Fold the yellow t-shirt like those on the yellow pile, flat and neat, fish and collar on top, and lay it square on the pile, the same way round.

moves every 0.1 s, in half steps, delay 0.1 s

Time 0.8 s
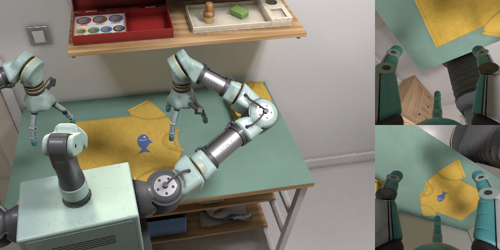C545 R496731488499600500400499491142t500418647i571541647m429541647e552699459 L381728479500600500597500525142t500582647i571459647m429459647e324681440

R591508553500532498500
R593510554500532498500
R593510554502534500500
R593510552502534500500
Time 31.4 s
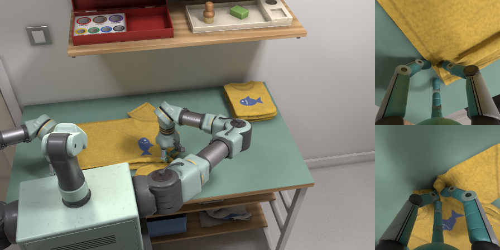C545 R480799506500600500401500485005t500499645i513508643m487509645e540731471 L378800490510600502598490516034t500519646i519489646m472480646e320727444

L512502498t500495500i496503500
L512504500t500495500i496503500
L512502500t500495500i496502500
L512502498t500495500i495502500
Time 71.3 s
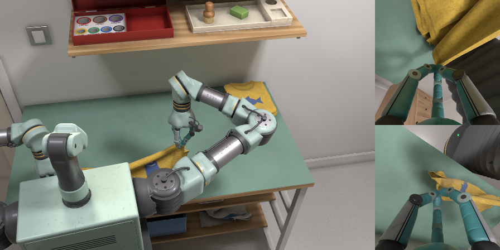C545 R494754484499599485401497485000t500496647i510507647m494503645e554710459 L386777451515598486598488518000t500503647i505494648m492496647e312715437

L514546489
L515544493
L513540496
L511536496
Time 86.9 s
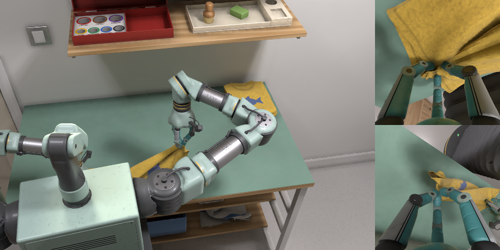C545 R494754484499599485401497485000t500496647i510507647m494503645e554710459 L400799463500600500599500516020t500517647i513493647m480489647e332725453

Lt500495500i495503500m501501499
Lt500494499i494503499
Lt500493499i494504499
Lt500493499i493504499
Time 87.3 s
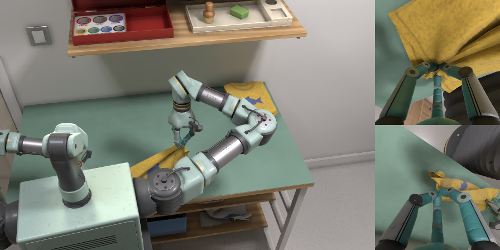C545 R494754484499599485401497485000t500496647i510507647m494503645e554710459 L400799463500600500599500516014t500512647i509495648m481489647e332725453

Lt500497499i496503498m503501499
Lt500487493i483510489m516509493
Lt500477486i473517478m527516484
Lt500473482i467520471m532518478
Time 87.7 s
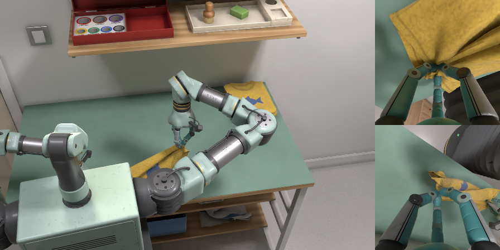C545 R494754484499599485401497485000t500496647i510507647m494503645e554710459 L400799464500600500599500516010t500510648i507495648m482490646e332725453

Li468520471m527515480
hold
Lm525514481
hold
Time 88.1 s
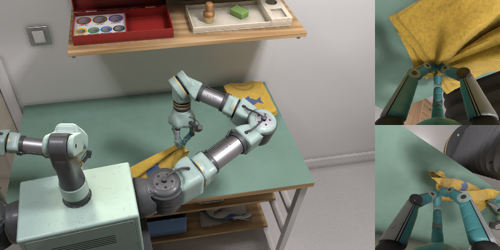C545 R494754484499599485401497485000t500496647i510507647m494503645e554710459 L400799464500600500599500516004t500508647i507495648m488494644e332725453

hold
hold
hold
hold
hold
hold
L498502498
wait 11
L498494498
L496488499
L494478501
L492472503
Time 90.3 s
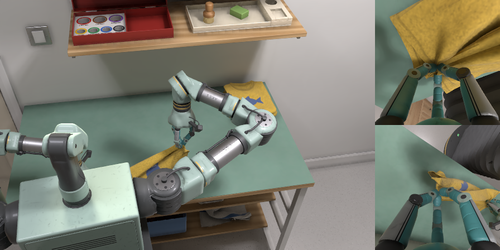C545 R494754484499599485401497485000t500496647i510507647m494503645e554710459 L400799464500600500599500516004t500508647i507495648m488494644e332725453

L493468507498500502500
L492466512
L491466516
L491468518
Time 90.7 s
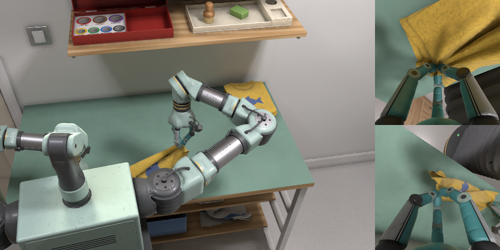C545 R494754484499599485401497485000t500496647i510507647m494503645e554710459 L399794465500600500599500516004t500508647i507495648m488494644e332721453

L489470520
L492472522
L491478520
L493484516
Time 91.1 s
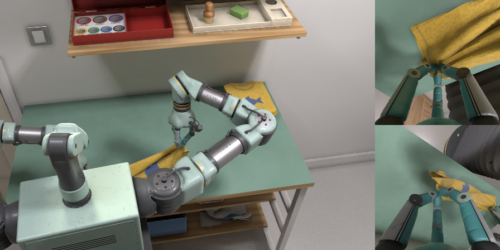C545 R494754484499599485401497485000t500496647i510507647m494503645e554710459 L397789469499600499599501516004t500508647i507495648m488494644e331717453

L496490509
hold
hold
hold
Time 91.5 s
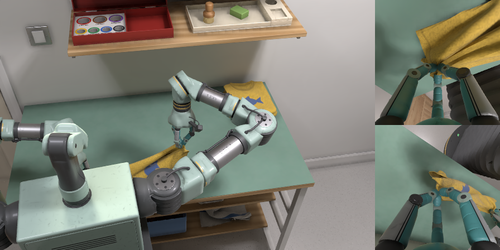C545 R494754484499599485401497485000t500496647i510507647m494503645e554710459 L397787471499600499599501516004t500508647i507495648m488494644e331715453

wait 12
R499498494 L498492498
R500500490 L496484499500498498500
R500504488 L496478499
R501506486498500500500 L496474499499500496500
R499506486 L496472501
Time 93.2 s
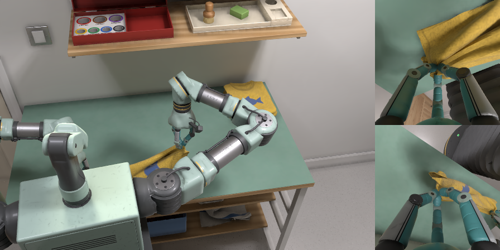C545 R494755483499599485401497485000t500496647i510507647m494503645e554711459 L396786471500600499599500517004t500508647i507495648m488494644e330715452

R502508487 L495470505497500496500
R500510490498500500500 L491470508
R501510492 L489470508
R499510494 L488472510498500498500
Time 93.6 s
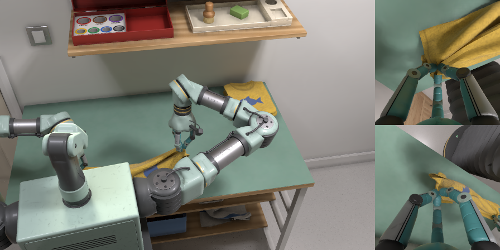C545 R494757481499599484401497485000t500496647i510507647m494503645e555712458 L396781472502600498599499516004t500508647i506495648m488494644e329712452

R498512498 L488474512497500496500
R497514505 L485476519
R496514513 L482476524497500496500
R494514523 L477476531
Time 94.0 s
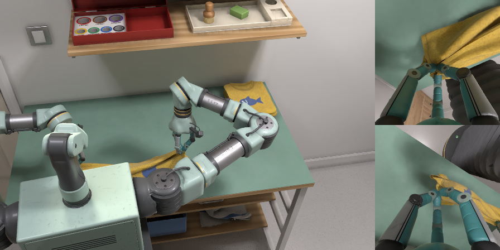C545 R494759481499599483401496485000t500496647i510507647m494503645e555713458 L394777475503600497599497516004t500508647i506495647m488494644e327709450

R493514530 L476478535496500499500
R492516534 L475484539
R492518534 L475490543498500498500
R493524538 L476498547497500496500
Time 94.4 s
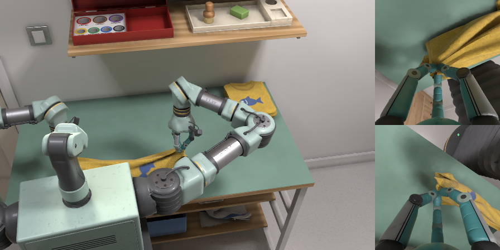C545 R493762486499598483401496485000t500496647i510507647m494503645e553714460 L390774481504600495599497516004t500508647i506495647m488494644e327707450

R493528540 L477504551
R492532544 L477512555
R490534546 L478518559500500498500
R490534548 L480522560
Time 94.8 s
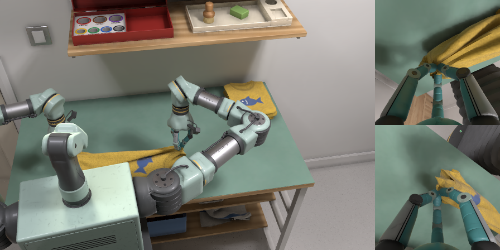C545 R492767493499598483401496485000t500496647i510507647m494503645e550716464 L386774490506600493599495516004t500508647i506495647m488494644e328707451

R490534548 L480526558500498498500
R490530545 L483526554
R491526542 L484526548
R493522538 L485528543
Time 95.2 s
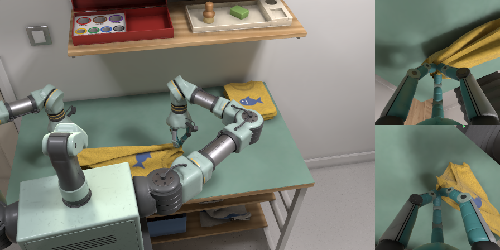C545 R491774502499598483401496485000t500496647i510507647m494503645e546718468 L383779500507599492598494517004t500508647i506495647m488494644e332710453

R494520536 L487530539
R492516534 L488530537
R493514532 L490532534
R493512530 L491532530
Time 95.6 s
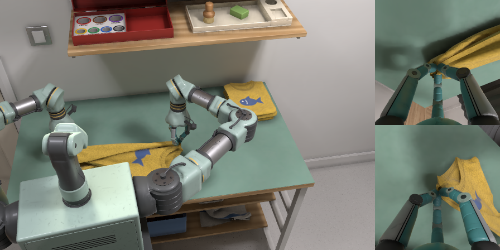C545 R490778509499598483401496485000t500496647i510507647m494503645e542720471 L381784508507599492598494517004t500508647i506495647m488494644e336713456

R494510525 L492530526
R496508521 L494528521
R495506519 L493526518
R497506517 L495522515
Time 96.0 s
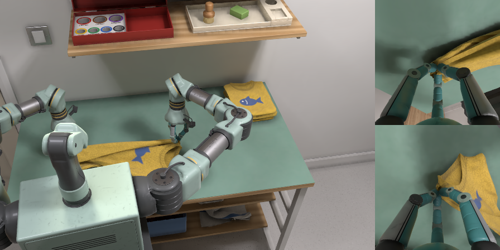C545 R489780514499599483401496485000t500496647i510507647m494503645e539721474 L380790513507599492598494517004t500508647i506495647m488494644e341717458

R496504513 L494518513
R497500507 L497512507
hold
hold
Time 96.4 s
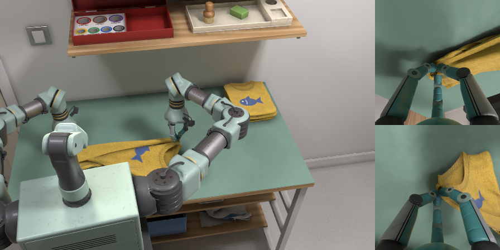C545 R488782517499599483401496485000t500496647i510507647m494503645e537721475 L379794516507599492598494517004t500508647i506495647m488494644e344720459

hold
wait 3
R498504502 L498498498
R497510509 L498500498
R497516515 L498502498
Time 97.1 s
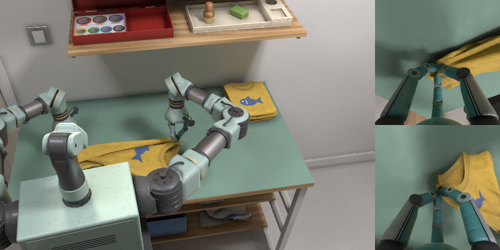C545 R488782517499599483401496485000t500496647i510507647m494503645e537721475 L379794516507599493598494517004t500508647i506495647m488494644e344720459

R495520517502500500500 L498504498500502500500
R495526519504500499500 L498504498
R494530521 L498504498
R496532521504500501500 L497504496
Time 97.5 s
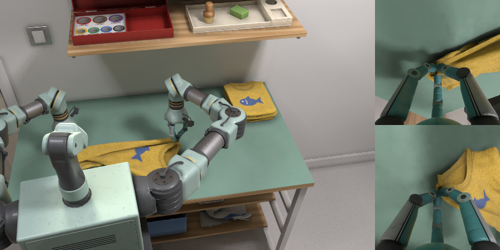C545 R488786521499599484401496485000t500496647i510507647m494503645e535723477 L379795517507599492598494517004t500508647i506495647m488494644e344721459

R496534521506500501500 L497504496
R495532517506500501500 L498504498
R495530515506500501500 L498504498
R496524511 L500504498
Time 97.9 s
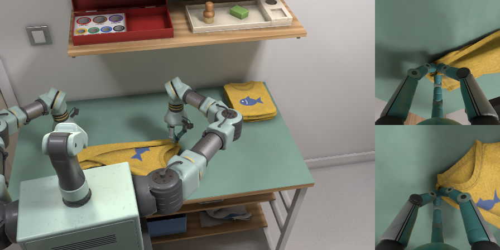C545 R487792525499599486401496484000t500496647i510507647m494503645e532727478 L379796517507599492598494516004t500508647i506495647m488494644e344721459

R497520507504500499500
R499512504
hold
R500498498 L497498496
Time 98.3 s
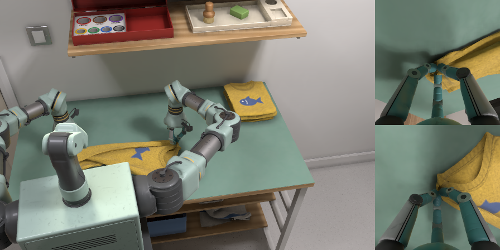C545 R487796527499599488401497484000t500496647i510507647m494503645e531729478 L379797517507599492598494516004t500508647i506495647m488494644e345722459

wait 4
R497496496
hold
hold
hold
Rt500526481i469481474m526486478 Lt500475483i469520472
R500496498t500515488i478486483m517491486 Lt500486490i479513482m516508489
Rt500491498i499498495m496503498 Lt500507497i503500495m498498498
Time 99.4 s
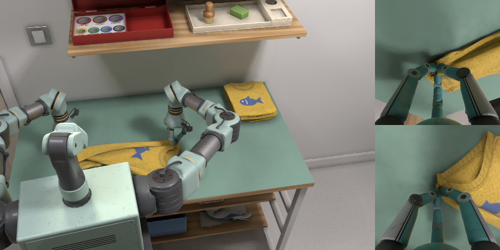C545 R487796527499599489401497484000t500496647i510507647m494503645e531729478 L379797517507599492598494516004t500508647i506495647m488494644e345722459

Rt500479500i514507499m482512502 Lt500519500i520490499m485490502
Rt500476500i517510500m479514503 Lt500524501i523487500m482489503
Rt500480500i517509502m482512503 L499498496t500520501i520488502m484491503
Rt500491500i508504501m492505501 Lt500508501i509495501m493496502
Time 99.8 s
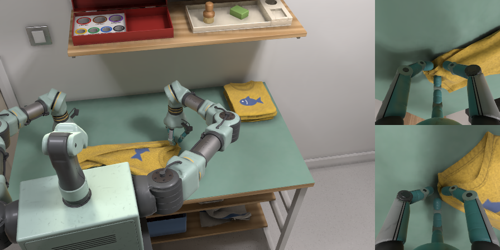C545 R487796527499599489401497484029t500478647i519511645m481511646e531729478 L379797517507599492598494516034t500525646i520488646m477487645e345722459

Rt500498500m498501500 Lt500501500i502499500m499499500
Ri499500500 Li499501500
Ri499500500m501499500 Lt500496499i493504498m507504498
Lt500493498i489506497m510506497
